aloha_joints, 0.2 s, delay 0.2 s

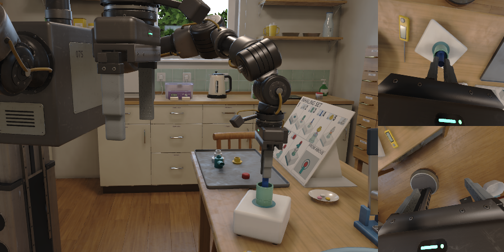R joints -13 136 22 122 -65 38 146, 388 -417 360, 0 0 -100, 0 -100 0, 110. L joints 104 -11 -119 59 -68 28 -10, 595 -12 156, 0 0 -100, -13 99 0, 14. Torso joints 736. Base. Camera 525 -812 442, -16 96 -21, 99 16 1
[1.811, -0.189, -2.085, 1.035, -1.193, 0.485, -0.183, 0.13, -0.220, 2.374, 0.378, 2.137, -1.127, 0.667, 2.543, 1.00, 0.736, 0.000, 0.000, 0.000]

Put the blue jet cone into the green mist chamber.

[1.801, -0.191, -2.089, 1.030, -1.187, 0.479, -0.184, 0.00, -0.221, 2.375, 0.378, 2.136, -1.126, 0.667, 2.543, 1.00, 0.736, 0.000, 0.000, 0.000]
